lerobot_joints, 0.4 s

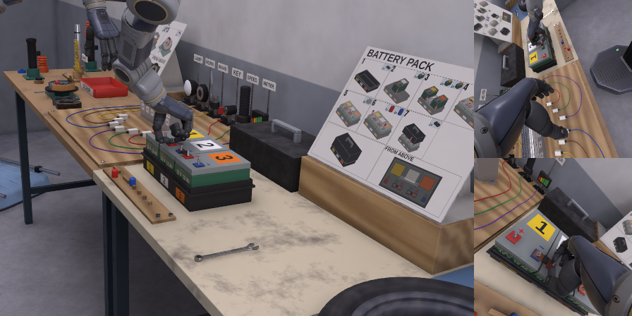R joints 33 80 -130 98 23 -52 103, 482 -125 101, 0 0 -100, 100 4 0, 3, tips 18 34 106, 18 60 108, 7 43 71, -10 40 63, -21 39 57. L joints 68 67 -79 99 85 -88 -47, 420 270 251, -7 25 -97, -25 93 26, 85, tips 15 3 124, 21 -97 125, 4 -97 125, -12 -98 122, -27 -94 107. Torso joints 685. Base. Camera -91 -1344 534, 50 80 -32, 86 -51 6
{"right_j1.pos": 33.0, "right_j2.pos": 79.6, "right_j3.pos": -129.9, "right_j4.pos": 97.6, "right_j5.pos": 23.4, "right_j6.pos": -51.5, "right_j7.pos": 102.7, "right_grip.pos": 3, "right_thumb_x.pos": 17.6, "right_thumb_y.pos": 33.6, "right_thumb_z.pos": 106.3, "right_index_x.pos": 18.2, "right_index_y.pos": 60.1, "right_index_z.pos": 108.3, "right_middle_x.pos": 6.7, "right_middle_y.pos": 43.2, "right_middle_z.pos": 70.9, "right_ring_x.pos": -9.7, "right_ring_y.pos": 39.9, "right_ring_z.pos": 63.3, "right_little_x.pos": -20.9, "right_little_y.pos": 39.2, "right_little_z.pos": 56.8, "left_j1.pos": 68.1, "left_j2.pos": 67.4, "left_j3.pos": -79.5, "left_j4.pos": 99.0, "left_j5.pos": 85.0, "left_j6.pos": -88.2, "left_j7.pos": -47.2, "left_grip.pos": 88, "left_thumb_x.pos": 15.1, "left_thumb_y.pos": 3.0, "left_thumb_z.pos": 124.3, "left_index_x.pos": 21.1, "left_index_y.pos": -96.5, "left_index_z.pos": 125.3, "left_middle_x.pos": 3.8, "left_middle_y.pos": -97.0, "left_middle_z.pos": 125.3, "left_ring_x.pos": -12.5, "left_ring_y.pos": -97.6, "left_ring_z.pos": 121.7, "left_little_x.pos": -27.4, "left_little_y.pos": -94.5, "left_little_z.pos": 107.2, "t1.pos": 685.0, "forward.pos": 0.0, "left.pos": 0.0, "turn_left.pos": 0.0}

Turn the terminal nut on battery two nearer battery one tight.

{"right_j1.pos": 30.2, "right_j2.pos": 75.7, "right_j3.pos": -125.7, "right_j4.pos": 96.6, "right_j5.pos": 26.6, "right_j6.pos": -64.6, "right_j7.pos": 110.6, "right_grip.pos": 0, "right_thumb_x.pos": 20.7, "right_thumb_y.pos": 54.9, "right_thumb_z.pos": 92.5, "right_index_x.pos": 23.2, "right_index_y.pos": 39.5, "right_index_z.pos": 93.4, "right_middle_x.pos": 6.7, "right_middle_y.pos": 43.3, "right_middle_z.pos": 66.9, "right_ring_x.pos": -9.7, "right_ring_y.pos": 40.0, "right_ring_z.pos": 59.4, "right_little_x.pos": -20.6, "right_little_y.pos": 39.4, "right_little_z.pos": 53.9, "left_j1.pos": 68.1, "left_j2.pos": 67.6, "left_j3.pos": -79.3, "left_j4.pos": 99.1, "left_j5.pos": 85.2, "left_j6.pos": -88.3, "left_j7.pos": -47.0, "left_grip.pos": 89, "left_thumb_x.pos": 15.2, "left_thumb_y.pos": 3.4, "left_thumb_z.pos": 123.6, "left_index_x.pos": 21.2, "left_index_y.pos": -96.7, "left_index_z.pos": 125.2, "left_middle_x.pos": 3.7, "left_middle_y.pos": -97.0, "left_middle_z.pos": 125.0, "left_ring_x.pos": -12.4, "left_ring_y.pos": -97.7, "left_ring_z.pos": 121.6, "left_little_x.pos": -28.2, "left_little_y.pos": -97.4, "left_little_z.pos": 105.8, "t1.pos": 683.5, "forward.pos": 0.0, "left.pos": -0.1, "turn_left.pos": 0.0}
